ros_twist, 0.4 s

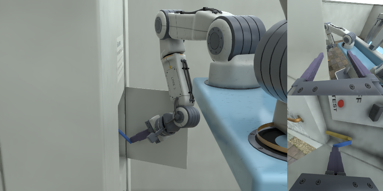R 531 -513 993, 68 -53 -50, 47 -20 86, 0. L 552 53 1497, -39 -82 -43, -92 37 14, 80. Camera 467 573 1419, 3 -97 -24, -100 -3 -1

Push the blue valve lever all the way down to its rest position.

right_twist: {linear: {x: 0.085, y: -0.002, z: -0.026}, angular: {x: 0.08, y: 0.01, z: 0.06}}
right_gripper: {position: 0.000}
left_twist: {linear: {x: 0.000, y: 0.001, z: 0.000}, angular: {x: 0.00, y: 0.00, z: 0.00}}
left_gripper: {position: 0.080}
